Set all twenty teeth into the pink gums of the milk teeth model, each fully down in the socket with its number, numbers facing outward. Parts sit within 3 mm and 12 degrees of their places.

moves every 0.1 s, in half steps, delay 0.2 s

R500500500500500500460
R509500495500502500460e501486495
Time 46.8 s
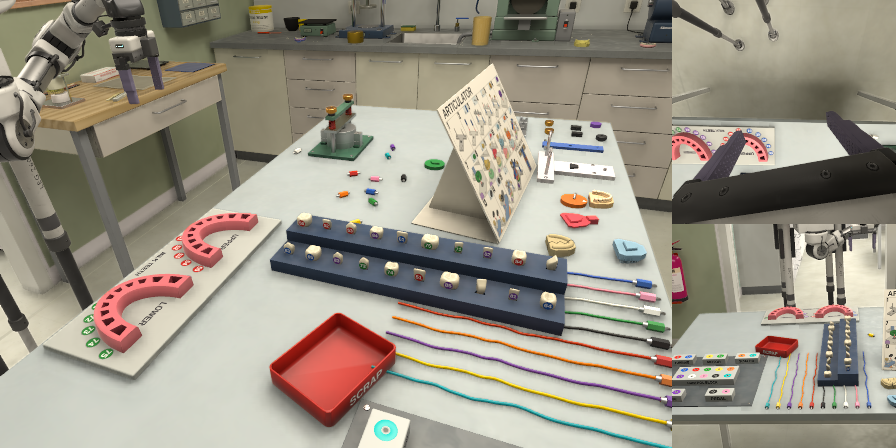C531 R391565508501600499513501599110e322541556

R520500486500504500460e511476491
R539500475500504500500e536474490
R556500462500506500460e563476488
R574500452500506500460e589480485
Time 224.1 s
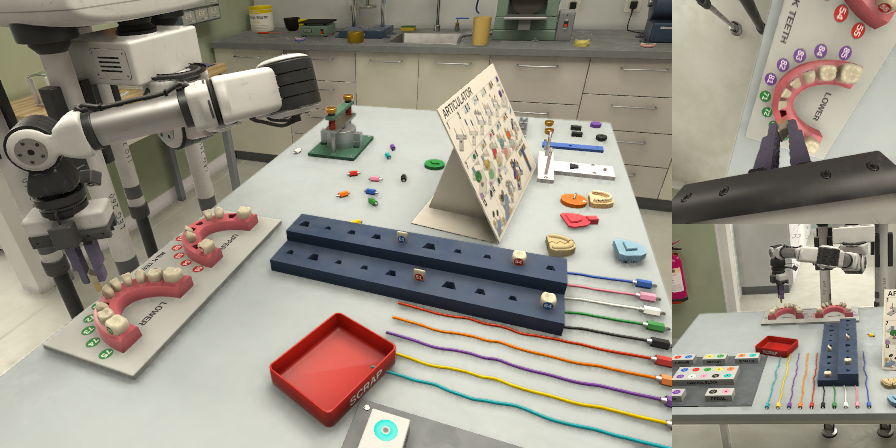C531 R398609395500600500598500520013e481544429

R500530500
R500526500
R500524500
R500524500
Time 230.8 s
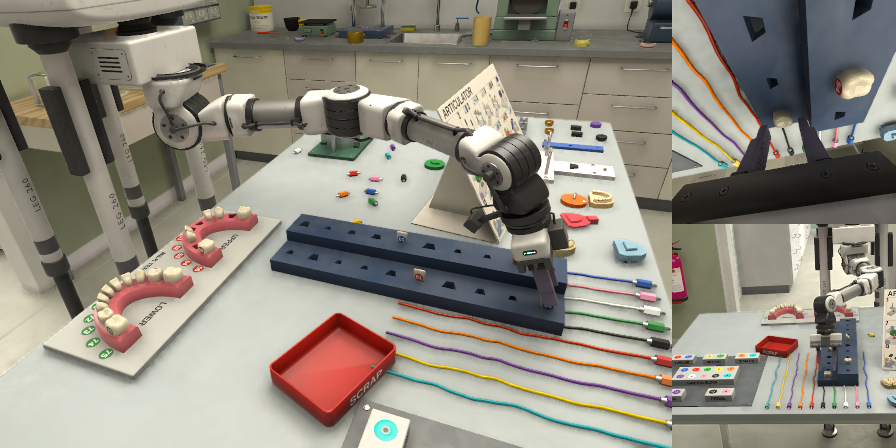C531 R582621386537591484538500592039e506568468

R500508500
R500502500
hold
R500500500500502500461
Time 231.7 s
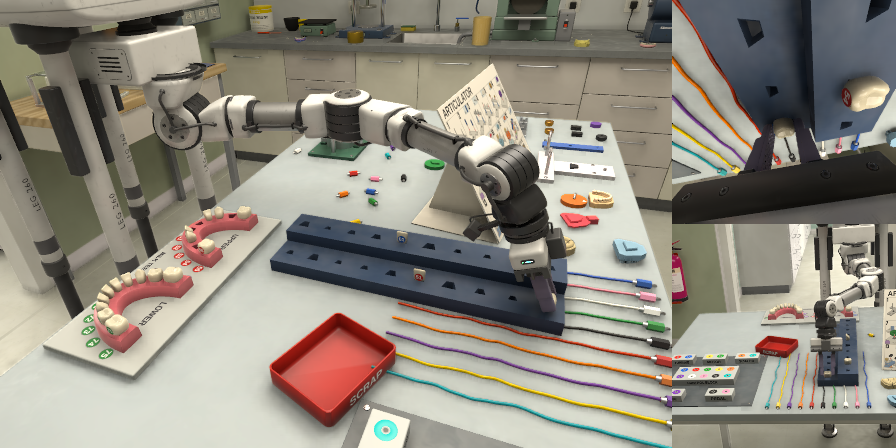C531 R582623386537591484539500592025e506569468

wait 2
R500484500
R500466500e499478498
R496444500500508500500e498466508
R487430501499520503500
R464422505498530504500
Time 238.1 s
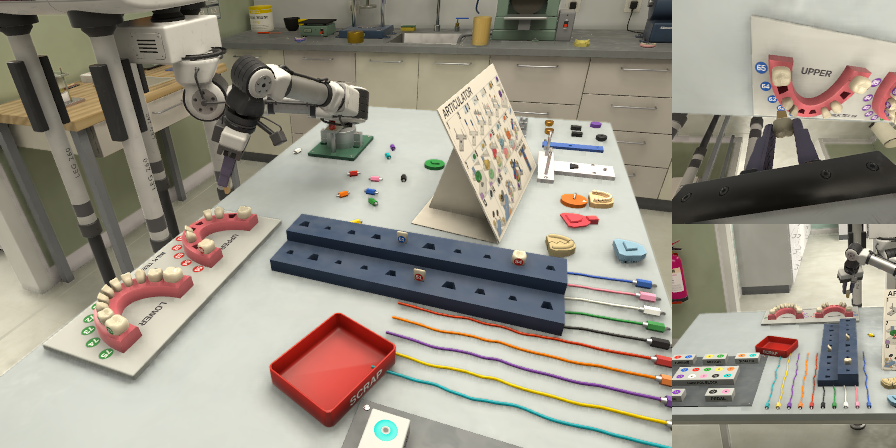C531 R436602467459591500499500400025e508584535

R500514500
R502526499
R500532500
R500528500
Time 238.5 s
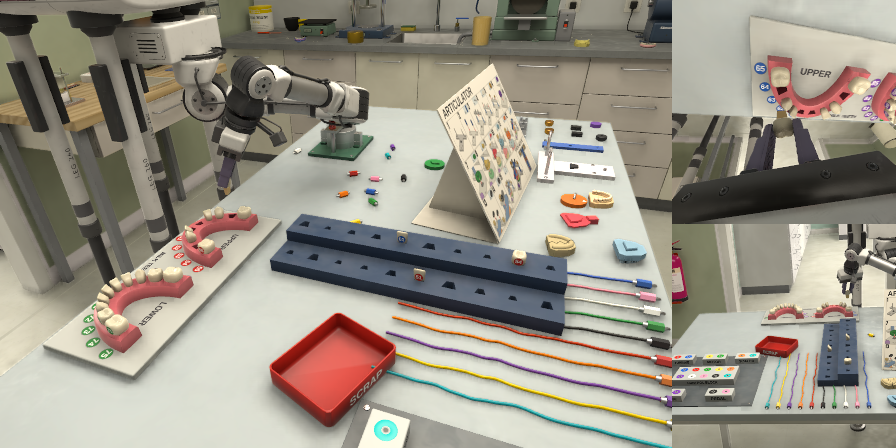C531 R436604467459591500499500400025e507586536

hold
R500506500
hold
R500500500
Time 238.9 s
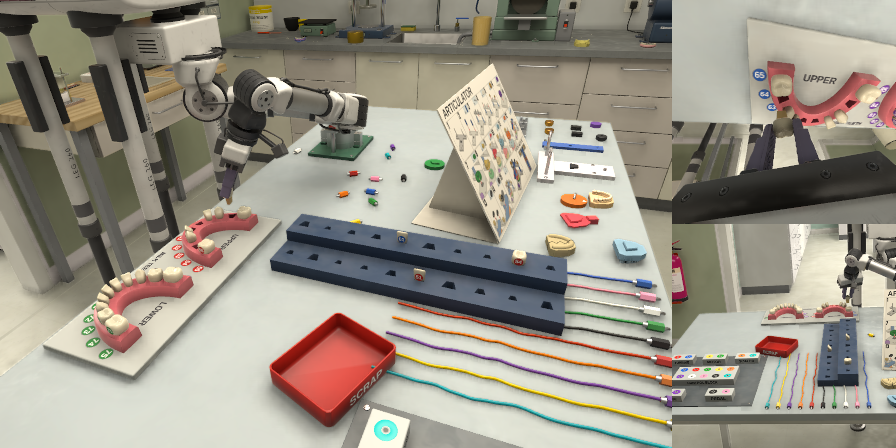C531 R436608467459591500499500400025e507589537

hold
hold
R501500497
hold
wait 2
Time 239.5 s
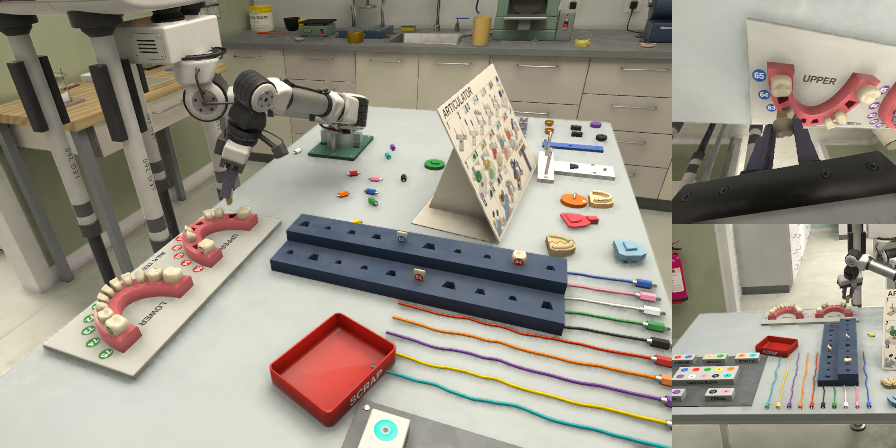C531 R436608467459591500499500400025e507589536

R501512497
R501524495
R501530495
R501530497
R500528500e497510511
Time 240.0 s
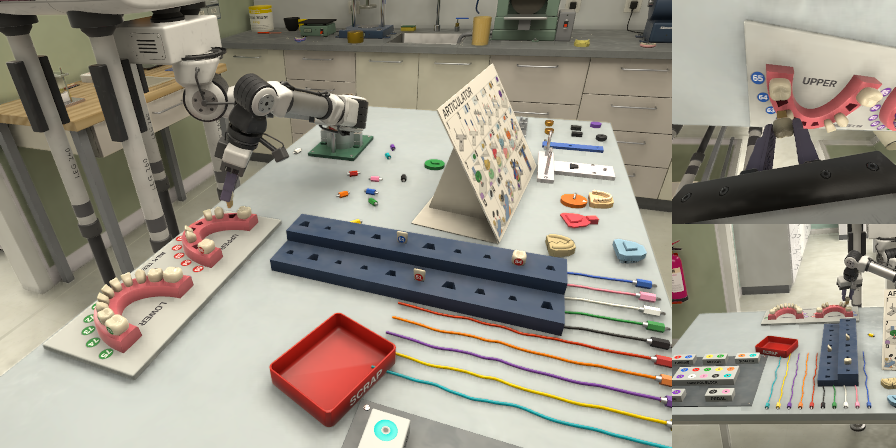C531 R437611466459591500499500400025e506591537

R500524500
R500524500
R500524500
R500524500
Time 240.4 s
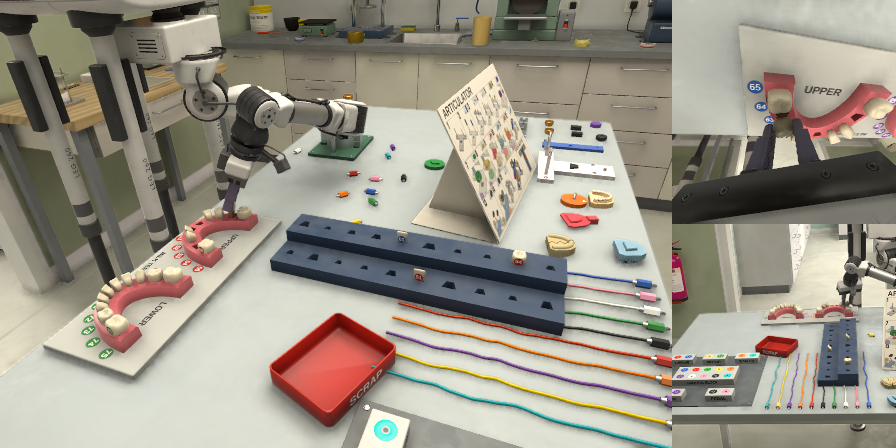C531 R437617466459591500499500400025e506593538

R500522500
R500514500
hold
hold
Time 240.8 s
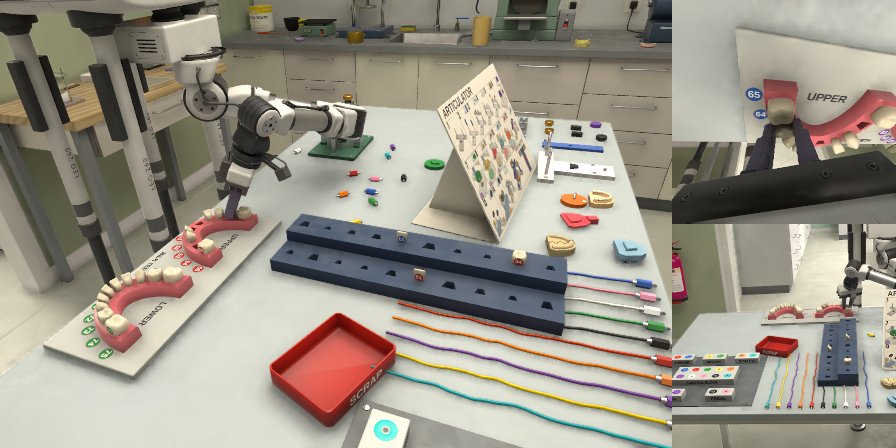C531 R437620466459591500499500400025e505596539

R500504500
R500500500501500497510
R500500500502500499509
hold
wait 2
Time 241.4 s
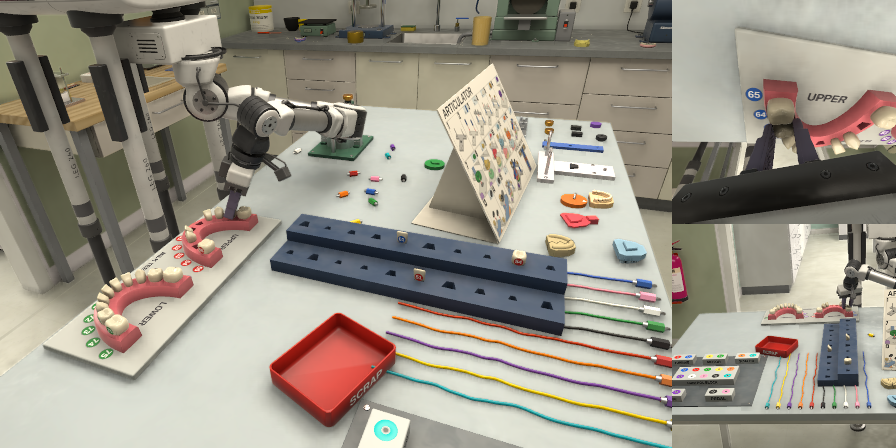C531 R437620466459591501500500400035e505595539

hold
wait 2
R500484500
R502466499499500498505
R515446494499502494500
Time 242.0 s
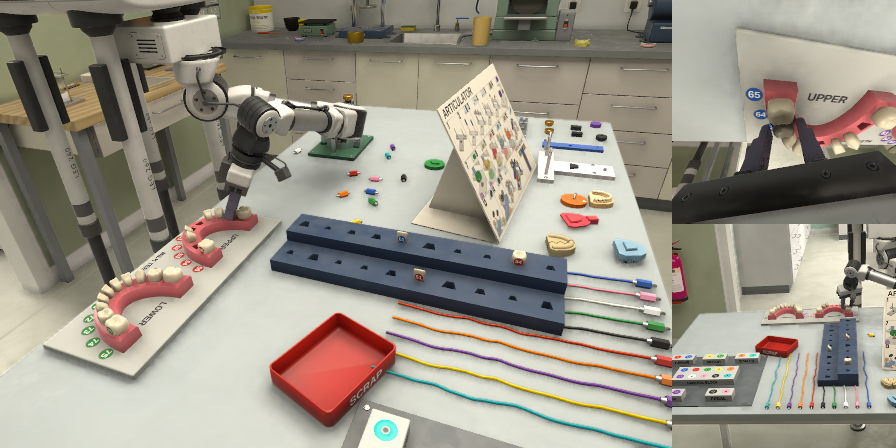C531 R437620466459591501499500400034e505595538

R532438488499504491500
R564450474499506487500e510438485
R591472465500508484500e509420504
R606488458500508481500e507426503
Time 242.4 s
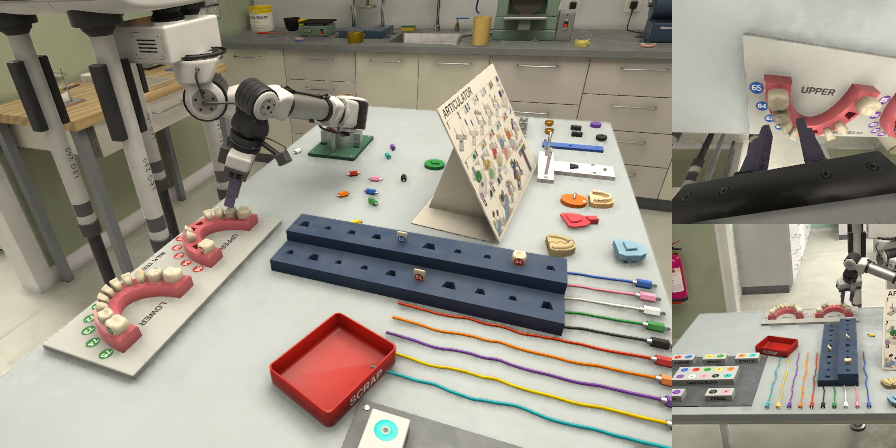C531 R441609464464593501498500400036e508585535

R609496456499508479500e503422505
R609502456498508480500e500442496
R613500456498508480500e499460491
R611502455498508480500e498458489
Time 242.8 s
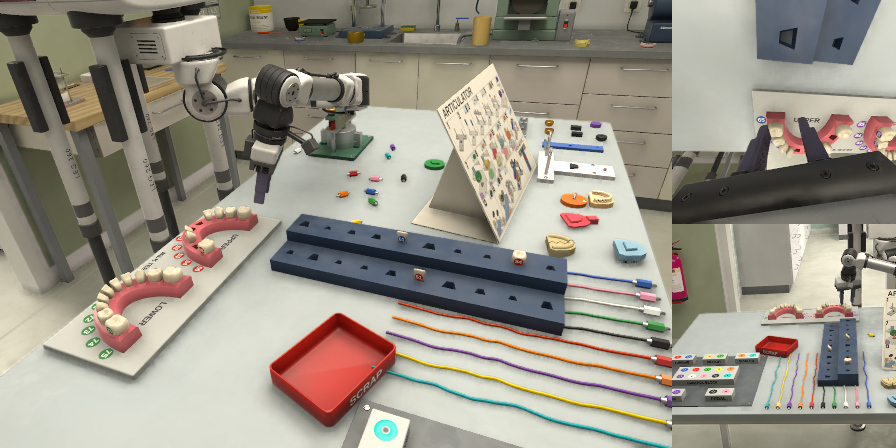C531 R463607455477597502492500400039e508570536

R611502455498508480500e496448486
R609502456497508479500e496458481
R611502455497508479500e497478476
R610502454497508479500e498488469
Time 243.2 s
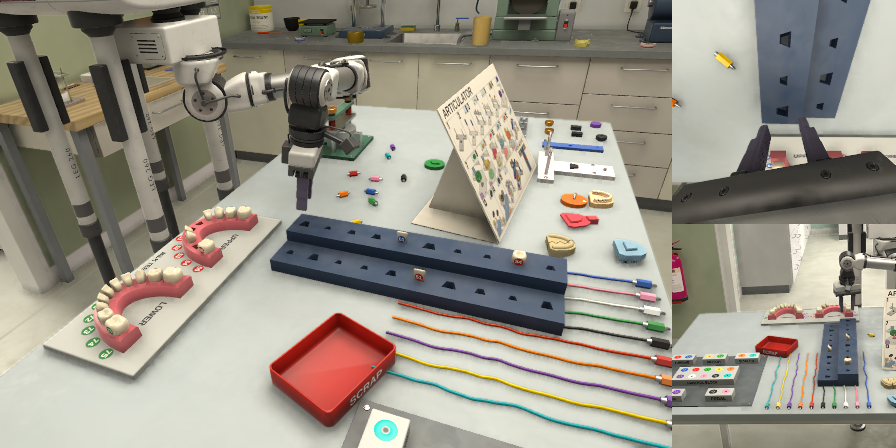C531 R486607446490599502486500401039e508562532

R610502454496508481500e498492469
R610502454496508481500e497494467
R610502454495508480500e496496463
R610502454495508480500e495496461
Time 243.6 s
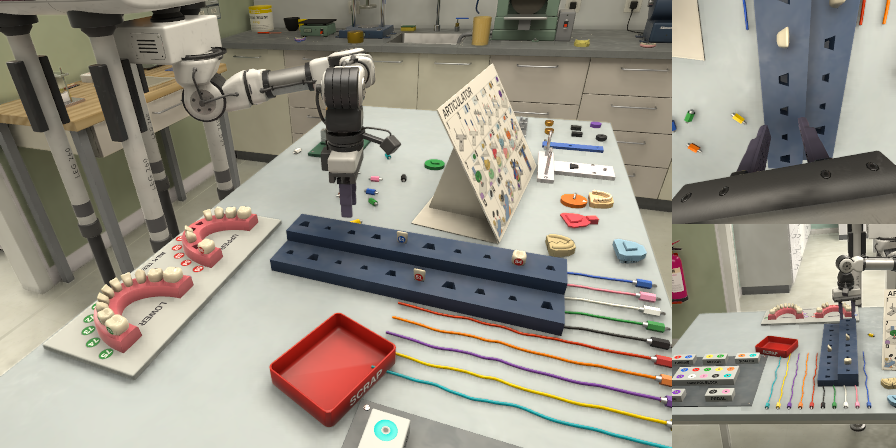C531 R508607437503600500480500402039e507559526

R610502454495508480500e494498459
R610502454495508480500e493502457
R610502454495508480500e493516453
R609502452493508481500e492518447
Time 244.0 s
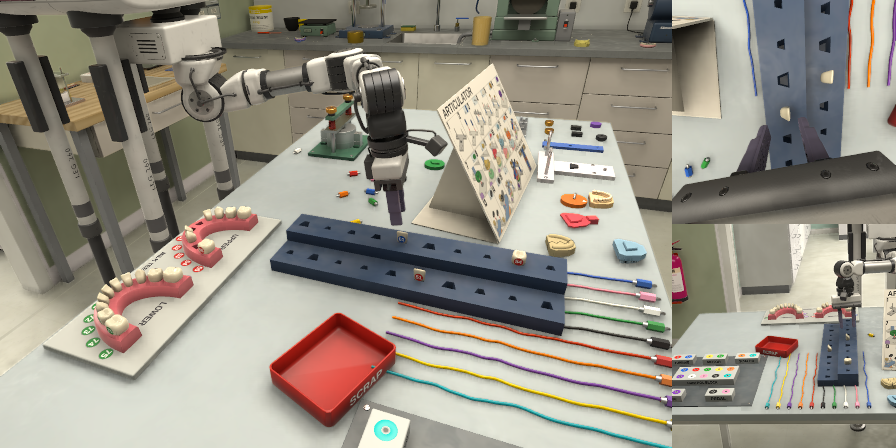C531 R531607427517599496475500403039e506559517

R609504452493508481500e487512443
R609504452493508481500e482510439
R607504453493508481500e477510430
R597510456493508481500
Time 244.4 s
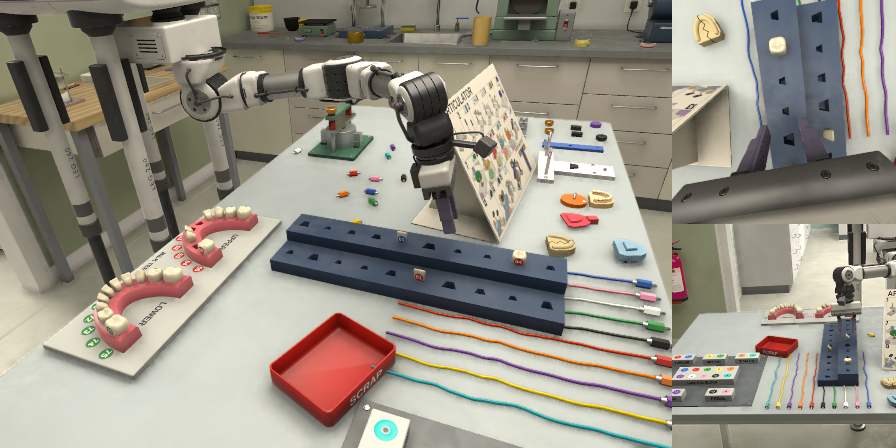C531 R554606418529595491470500405039e503561505

R584514462492508479500
R562516470492508479500
R541514478492508482500
R521510488496506489500
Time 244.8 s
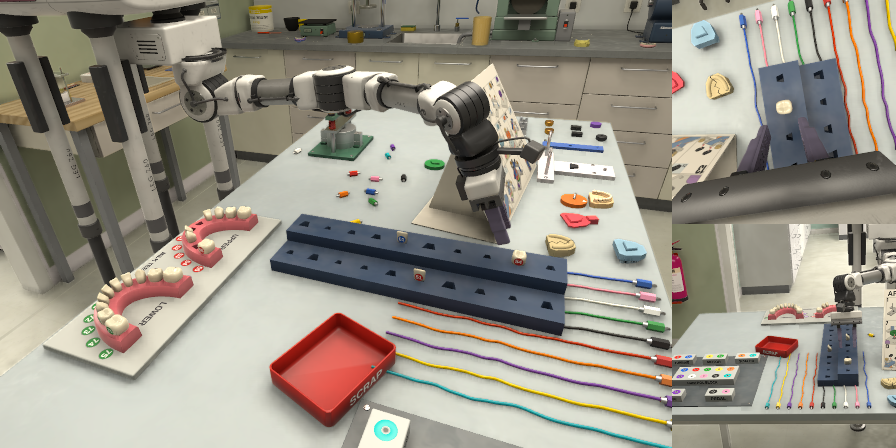C531 R573607410540590485464500407039e499564493

R507506496
hold
hold
hold
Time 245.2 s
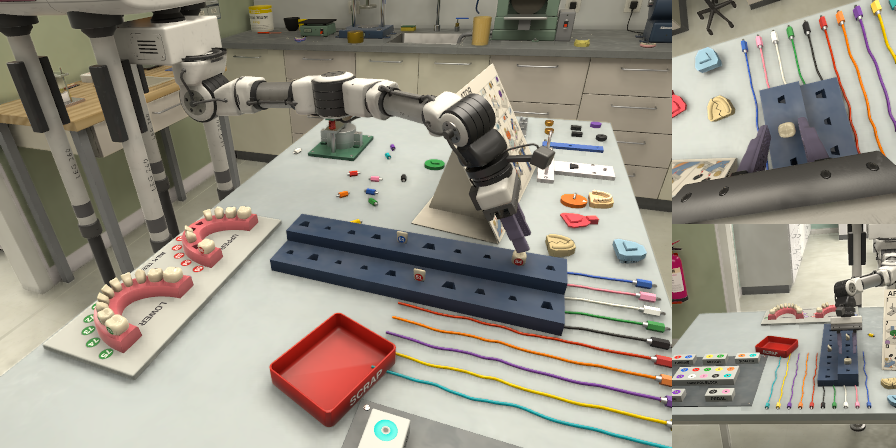C531 R577609407546587481461500408039e499565493

hold
R500502500
hold
R500502500
hold
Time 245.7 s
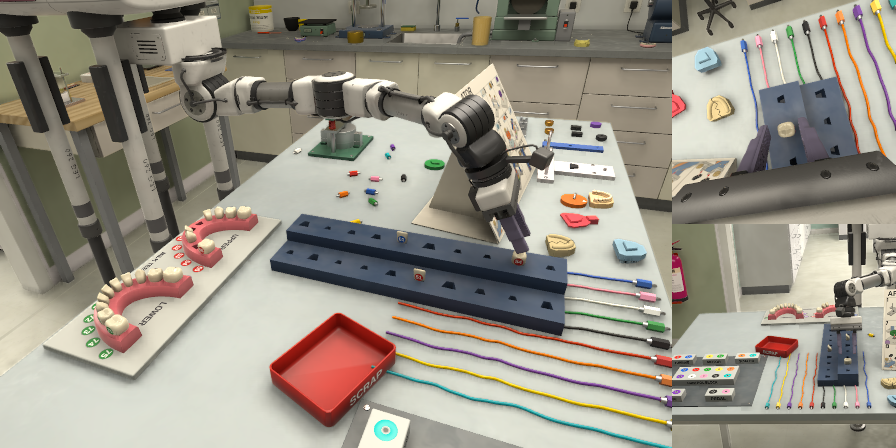C531 R577609408546587481461500408039e499566493

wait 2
R502510499
R503518501
R503528501
R501530502499500498500
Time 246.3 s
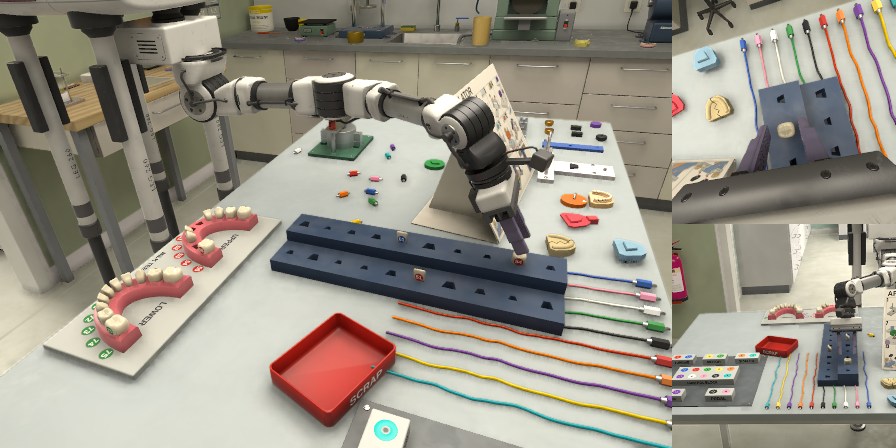C531 R577611407546587481461500408039e499567493

R500528500
R500518500
R499508498
hold
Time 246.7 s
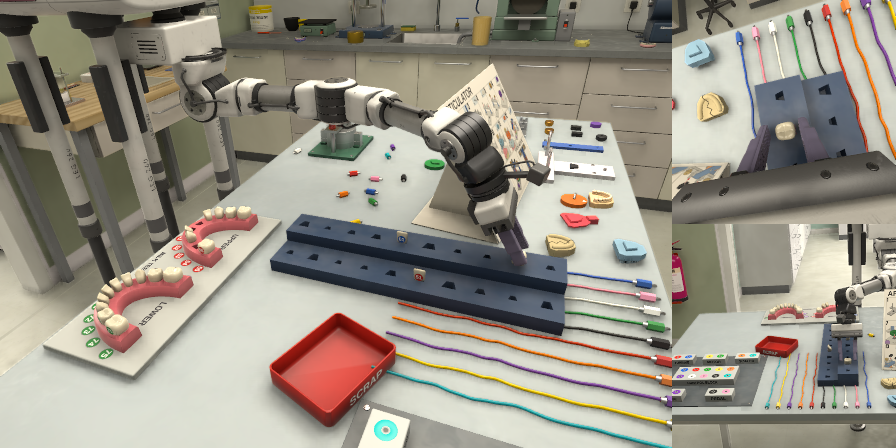C531 R577616408546586481461500408039e500569494

hold
R500500500500500500461
hold
hold
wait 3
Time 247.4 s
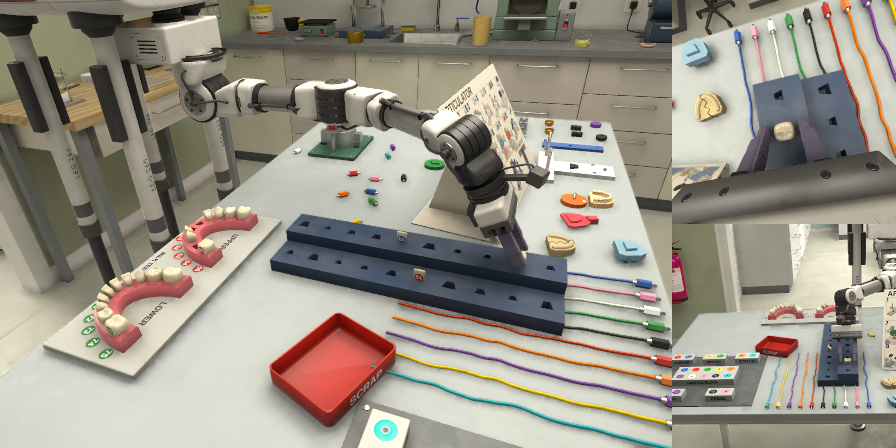C531 R577617408546586480461500408033e500570494

hold
hold
R500484500
R498466501
R489444502500502500500e502466508
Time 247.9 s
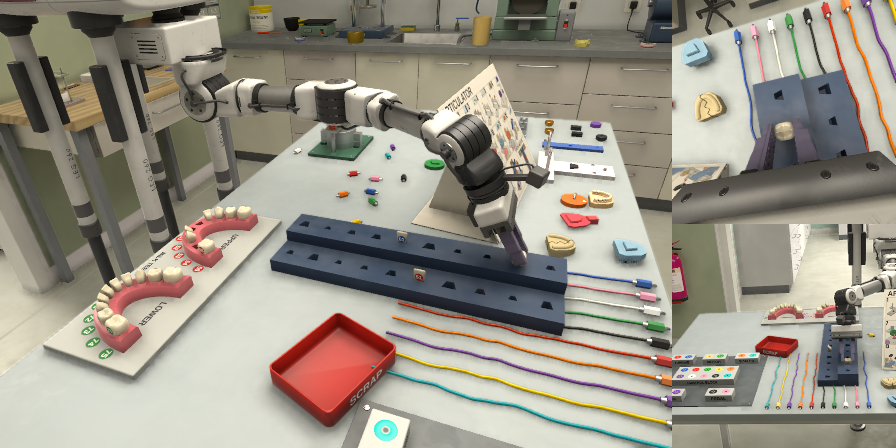C531 R577616408546586481461500408025e500569494

R476432503500504500500e506458522
R445440509500506500500e517460553
R415460518501506502500
R397480522501506502500
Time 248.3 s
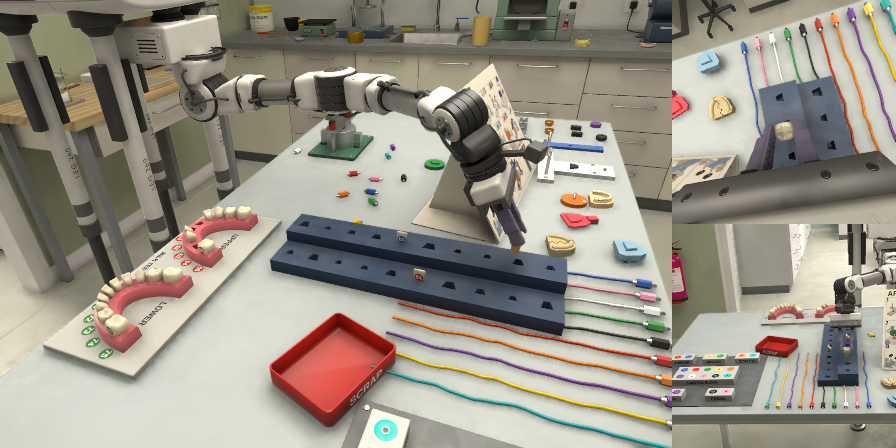C531 R571604408546586479459500409025e502562500

R389492521501506502500
R388500522500506500500e512484560
R389500521500506500500e507482551
R389500521499508503500e505484544
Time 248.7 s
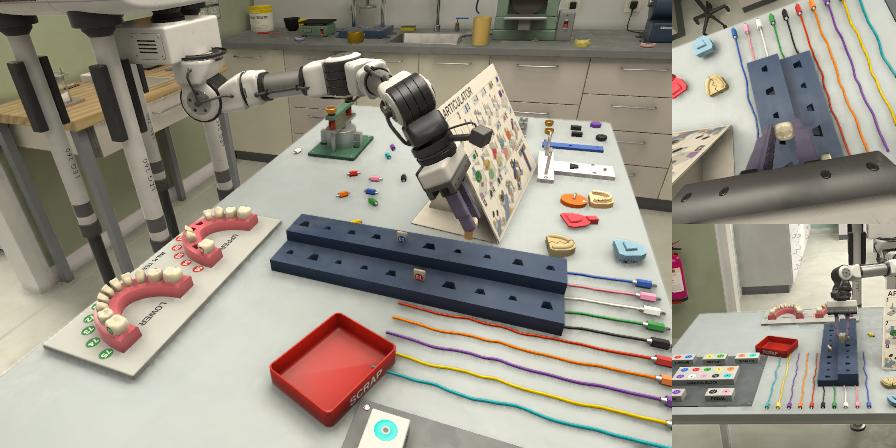C531 R549601413545586477455500411025e505558514

R387500518499508503500
R387500521501506502500
R387502521500506500500
R388500520500506500500e499488514
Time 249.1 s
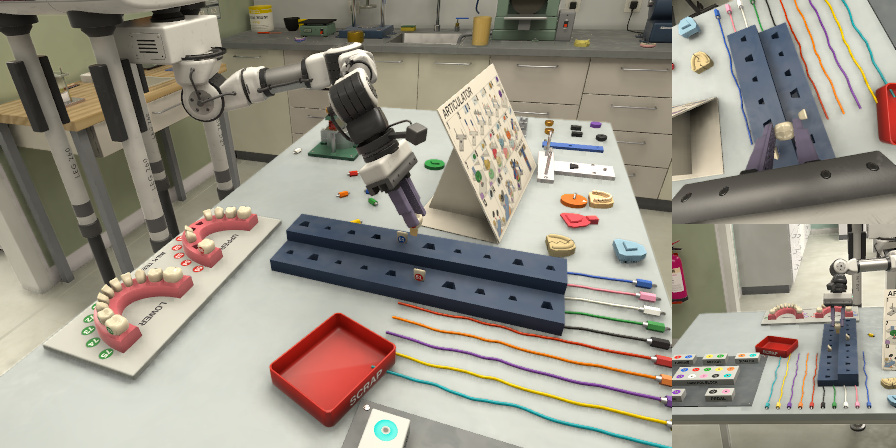C531 R526601417544586475450500413025e506556522

R388500520501506502500e498486504
R388500520501506502500e497486499
R387500518500508500500e497490490
R387500518500508500500e495488484
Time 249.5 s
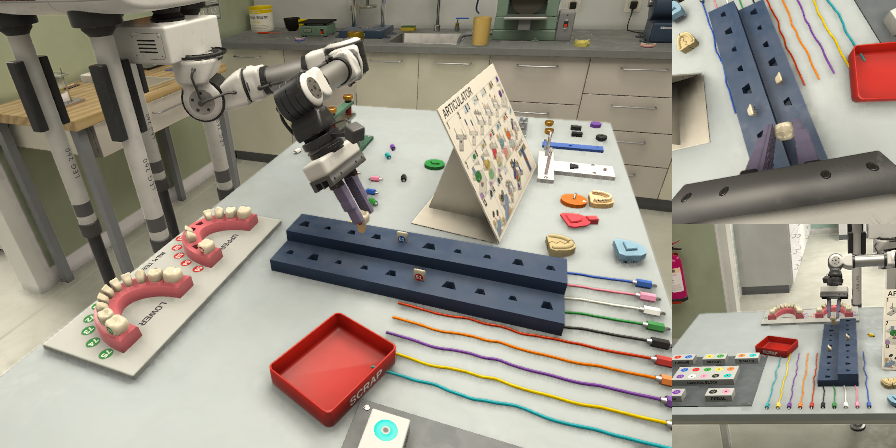C531 R503601422543586473447500415025e506553524

R387500521501506502500e494484478
R388500520501506502500
R388500520500506500500
R388500520500508500500
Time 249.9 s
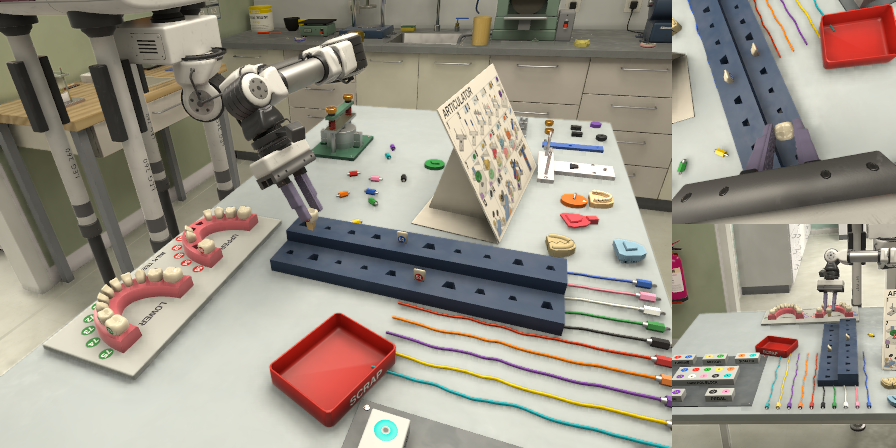C531 R480601426541587471443500418025e505550519

R387500521500508500500
R387500521501506502500e479482438
R388502520500506500500e474478432
R390506519500506500500e470482425
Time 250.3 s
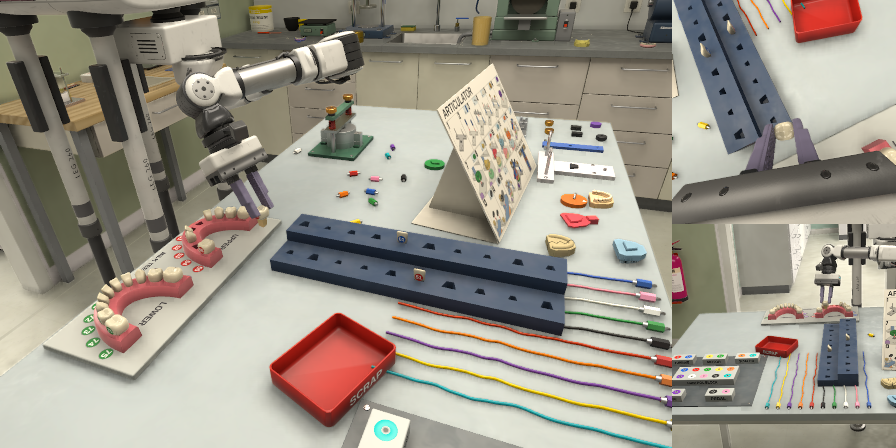C531 R457601431540586469439500421025e501548508

R392514518500508500500e464488419
R404522518501508502500e462494425
R420528515501506502500
R443526510501506502500
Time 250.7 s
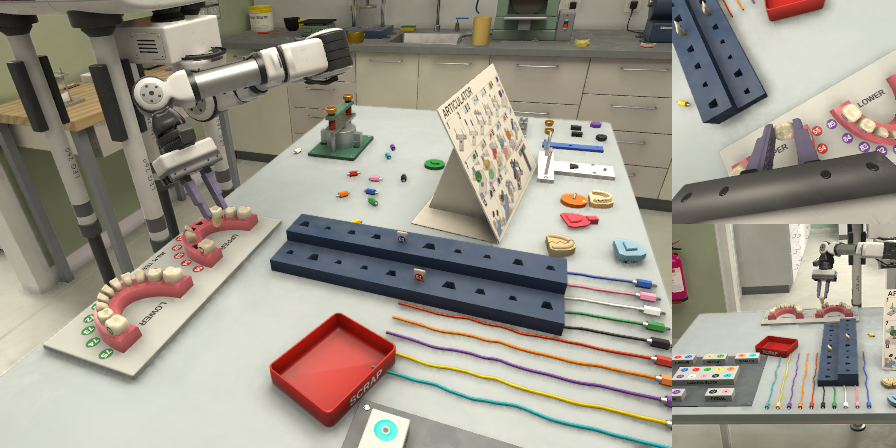C531 R435604435538586467435500424025e494544492

R464522505500506500500
R483512503
R496504500498502501500
hold
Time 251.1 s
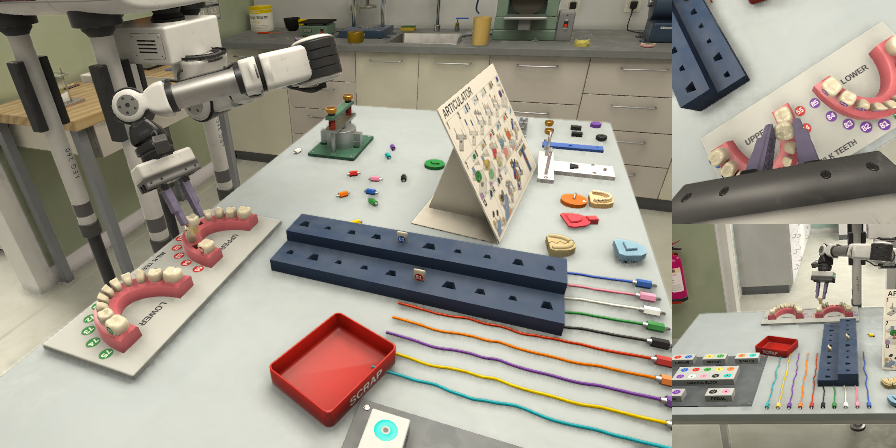C531 R426608437537586466432500427025e490546485

R500500500
R500502500
R500514500
R503524501502502499500
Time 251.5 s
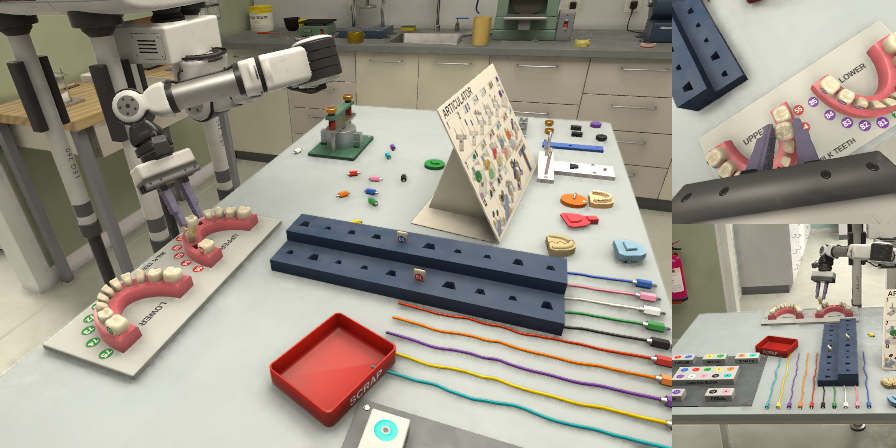C531 R426608437536587465432500427025e490546485

R501530502
R500530500
R500528500
R500524500
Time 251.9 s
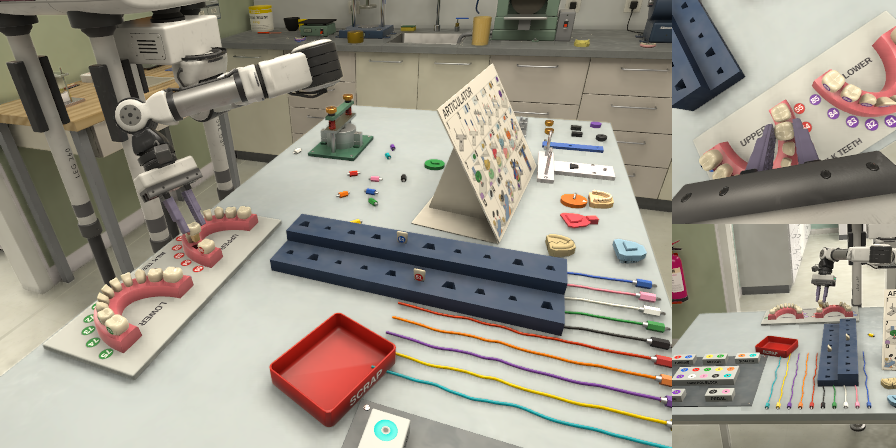C531 R427614437536587466431500427025e490549484

R500524500
R500524500
R500524500
R502522499
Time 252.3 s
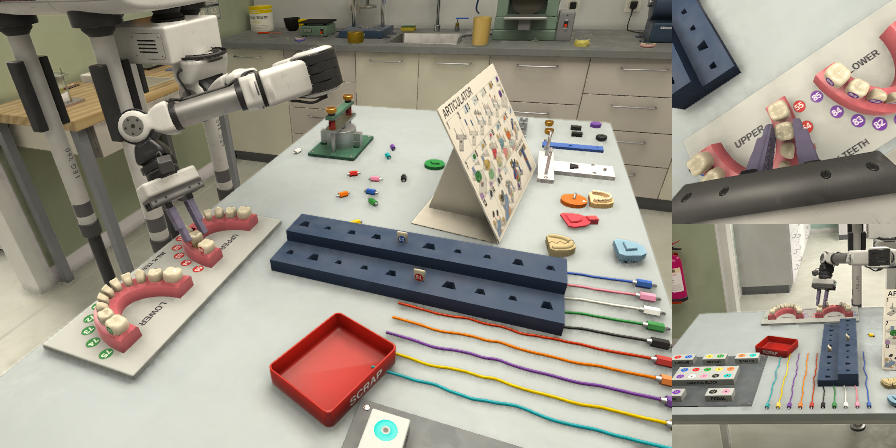C531 R427618437537587466431500428025e490551482

R502516499
hold
hold
R500506500
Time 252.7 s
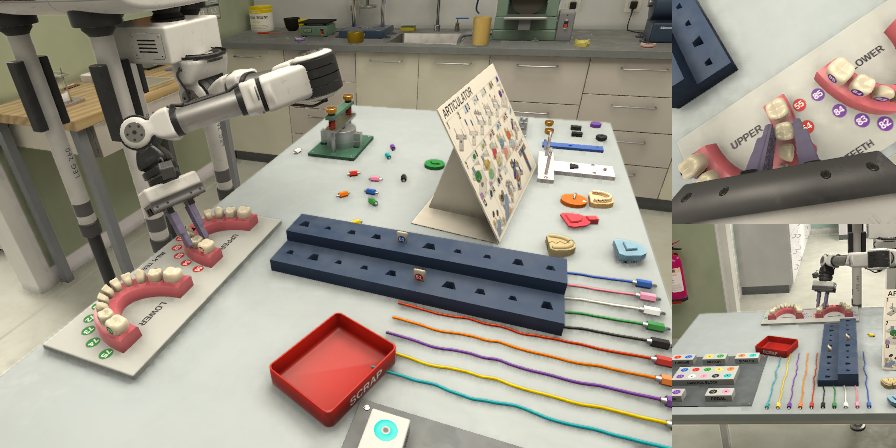C531 R427620437537586465431500428025e490552482

R500504500501500502510
R500502500501500502509
hold
hold
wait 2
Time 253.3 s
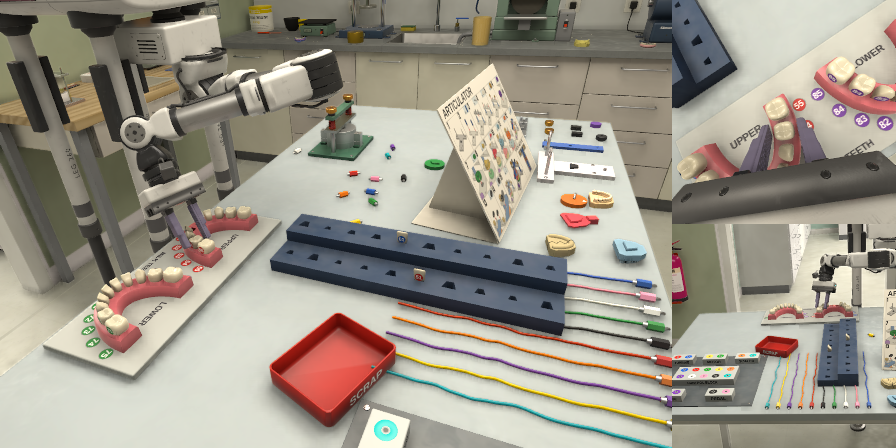C531 R427621437536587466431500428035e490552482

hold
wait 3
R500486500e498484504
R502468499500500500495
R511448498501498502500
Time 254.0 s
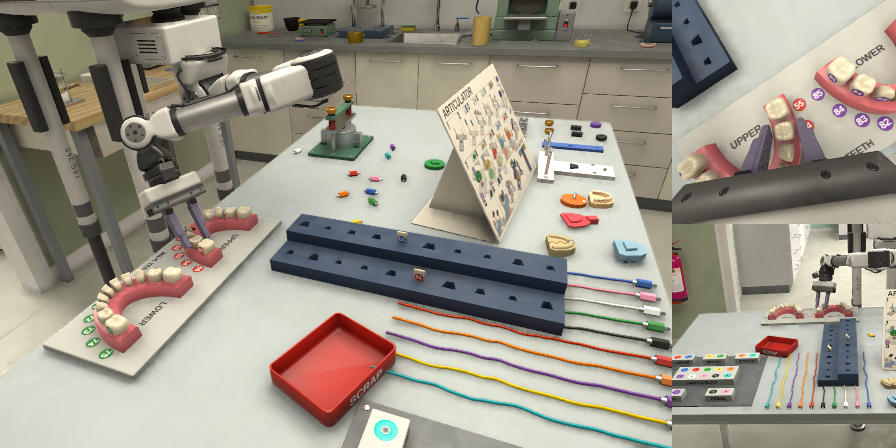C531 R427620437536587466431500428034e490551482

R525440499505496504500
R559448498507492508500
R587466495509490511500
R605486493509490511500
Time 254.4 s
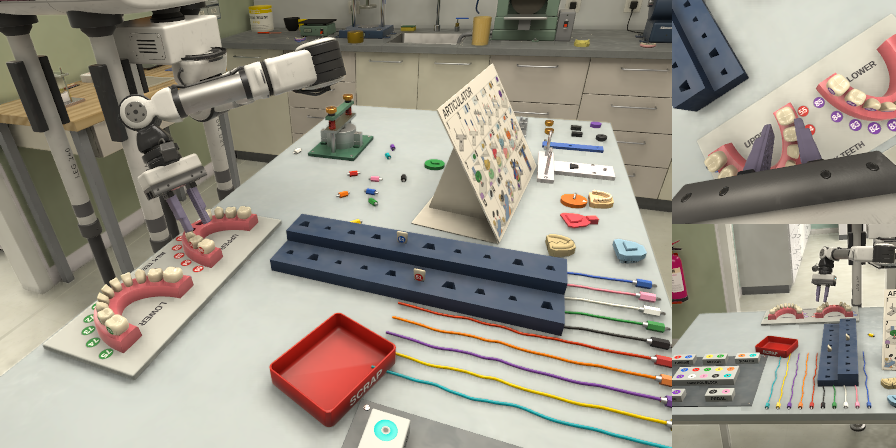C531 R432609436535588469433500426029e494547491

R609498491511492510500
R609502491509490511500e530520582
R609502491509490511500
R608502494508490509500
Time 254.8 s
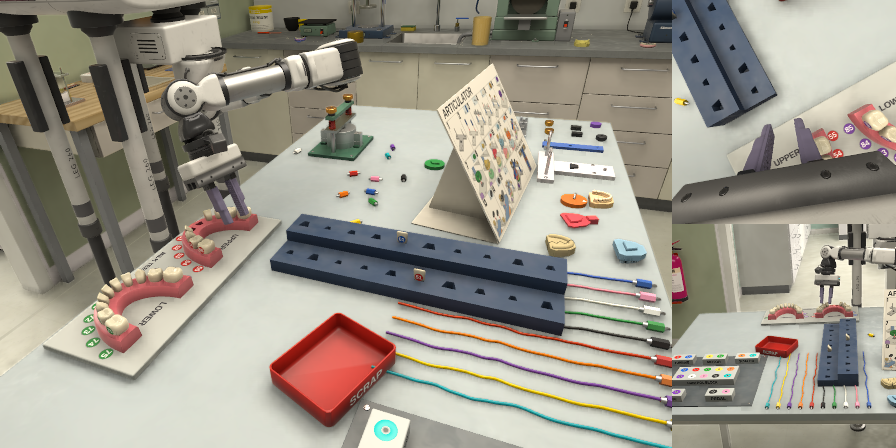C531 R454607435529593477438500421029e503552510

R607502492508490509500
R607502492509490511500e510514545
R607502492507490512500
R607500492506490510500
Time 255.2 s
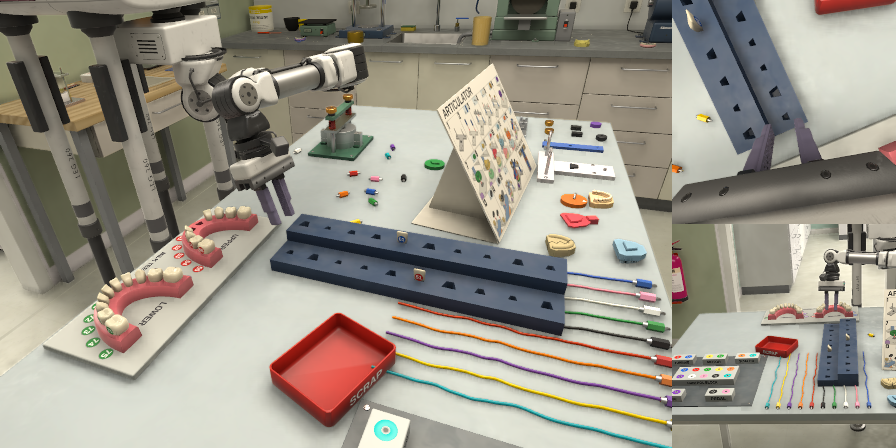C531 R477607433523596485444500417029e506556521

R607502492506492510500
R607502492507492512500e502510503
R606502491507490512500e500506493
R605500489506490510500e500506484
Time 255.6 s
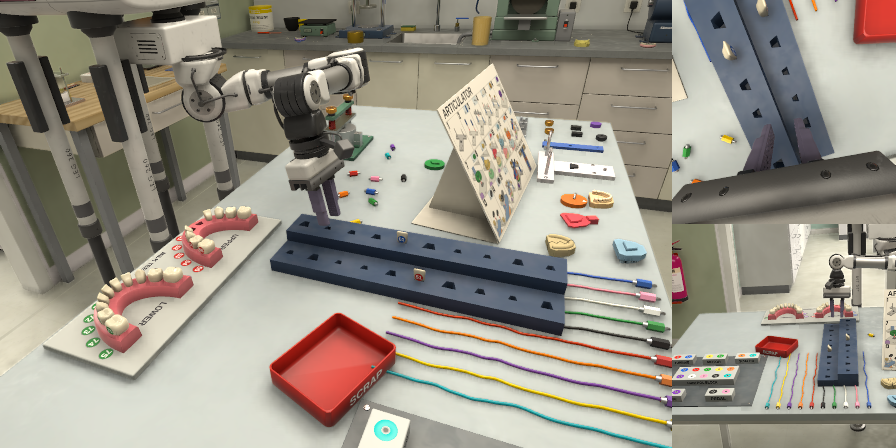C531 R499607431515598491449500414029e507560524

R602502491506490510500e498506478
R591508493506490510500
R578512494506490510500
R554514496504492511500
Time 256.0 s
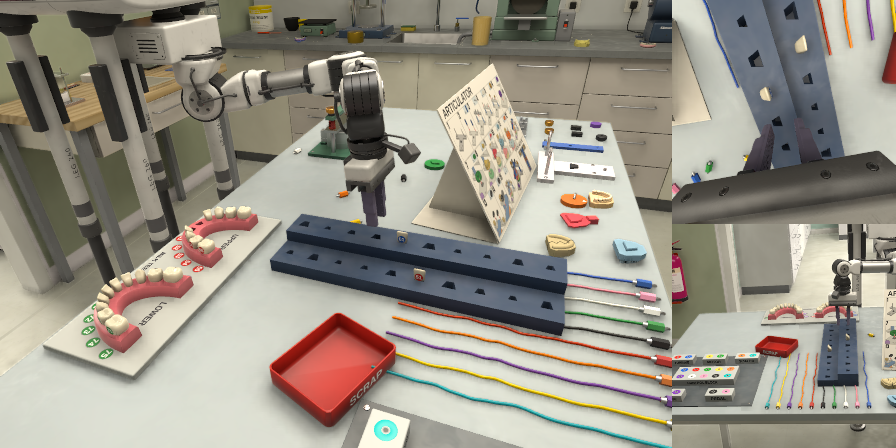C531 R520608429507600496456500410029e507561520

R533512497504492511500
R515508498504494507500
hold
hold
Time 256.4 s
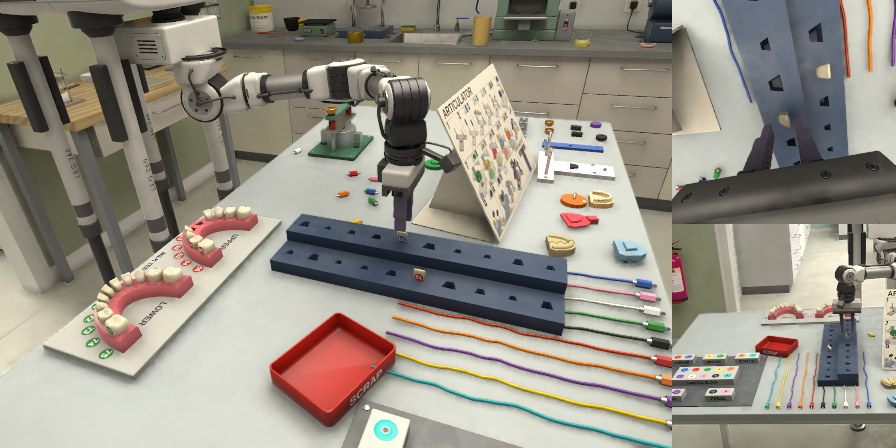C531 R528610428500600500461500408029e506563515

hold
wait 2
R500498500
hold
hold
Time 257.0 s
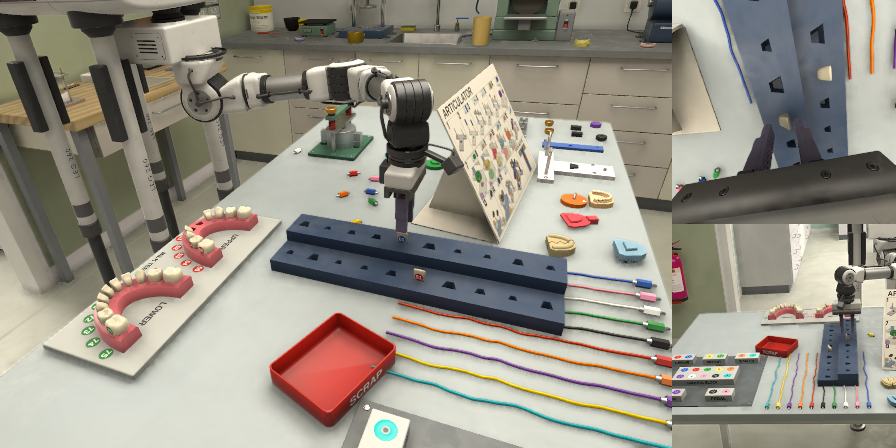C531 R528611428500600500461500408029e506563515

hold
R500510500
R500522500
R500532500
R500532500e501510506
